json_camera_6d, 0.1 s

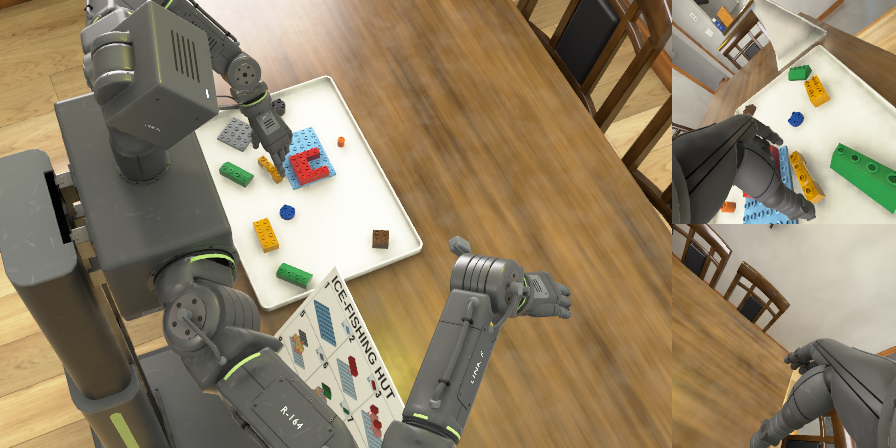R 261 117 1295, -4 48 87, 93 -30 20, 81, tips 13 -10 103, 18 89 104, 3 90 105, -11 90 102, -24 88 86. L -134 -131 1853, -3 48 88, -64 -68 35, 51, tips 13 4 105, 12 -83 106, 5 -36 62, -8 -34 55, -18 -33 49. Base. Camera 2377, 3 -48 -88
{"right": {"position": [0.261, 0.117, 1.295], "rotation": [-0.359, -0.823, 0.440, 0.933, -0.298, 0.203], "gripper": 0.081, "thumb": [0.013, -0.010, 0.103], "index": [0.018, 0.089, 0.104], "middle": [0.003, 0.090, 0.105], "ring": [-0.011, 0.090, 0.102], "little": [-0.024, 0.088, 0.086]}, "left": {"position": [-0.134, -0.131, 1.853], "rotation": [-0.766, 0.550, -0.332, -0.642, -0.682, 0.350], "gripper": 0.051, "thumb": [0.013, 0.004, 0.105], "index": [0.012, -0.083, 0.106], "middle": [0.005, -0.036, 0.062], "ring": [-0.008, -0.034, 0.055], "little": [-0.018, -0.033, 0.049]}, "base": [0.000, 0.000, 0.000]}

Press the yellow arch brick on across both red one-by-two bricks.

{"right": {"position": [0.261, 0.118, 1.295], "rotation": [-0.359, -0.824, 0.439, 0.933, -0.298, 0.203], "gripper": 0.081, "thumb": [0.013, -0.010, 0.103], "index": [0.018, 0.089, 0.104], "middle": [0.003, 0.090, 0.105], "ring": [-0.011, 0.090, 0.102], "little": [-0.024, 0.088, 0.086]}, "left": {"position": [-0.133, -0.130, 1.853], "rotation": [-0.766, 0.550, -0.333, -0.642, -0.682, 0.350], "gripper": 0.051, "thumb": [0.013, 0.005, 0.104], "index": [0.013, -0.082, 0.106], "middle": [0.005, -0.036, 0.062], "ring": [-0.008, -0.034, 0.055], "little": [-0.018, -0.033, 0.050]}, "base": [0.000, 0.000, 0.000]}
